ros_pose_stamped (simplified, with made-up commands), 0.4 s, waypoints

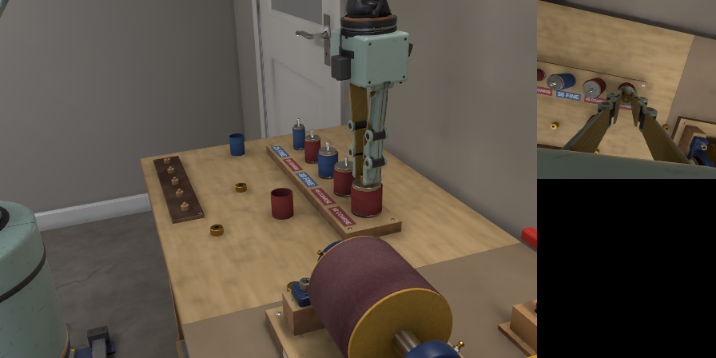R -116 -725 910, 0 0 -100, -100 -6 0, 24. Base. Camera -930 -314 1300, 88 -24 -41, -29 -95 -6
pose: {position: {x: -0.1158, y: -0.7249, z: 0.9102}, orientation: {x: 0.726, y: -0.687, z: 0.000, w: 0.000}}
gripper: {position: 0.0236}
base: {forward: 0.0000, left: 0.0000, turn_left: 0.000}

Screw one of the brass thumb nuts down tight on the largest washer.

pose: {position: {x: -0.1157, y: -0.7249, z: 0.9105}, orientation: {x: 0.713, y: -0.702, z: 0.000, w: 0.000}}
gripper: {position: 0.0349}
base: {forward: -0.0001, left: 0.0000, turn_left: 0.000}
